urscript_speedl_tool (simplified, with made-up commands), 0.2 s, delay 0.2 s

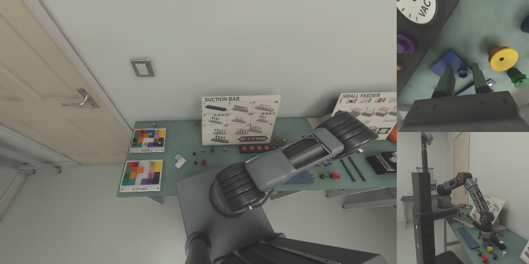R 606 763 291, 0 100 0, 82 0 -57, 37. Base. Camera 785, 0 84 54, 100 0 0

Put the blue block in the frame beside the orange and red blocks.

speedl(in_tool([0.000, 0.000, 0.000, 0.00, 0.00, 0.00]), a=5)
rq_move(255)
set_base([0.000, 0.000, 0.00])
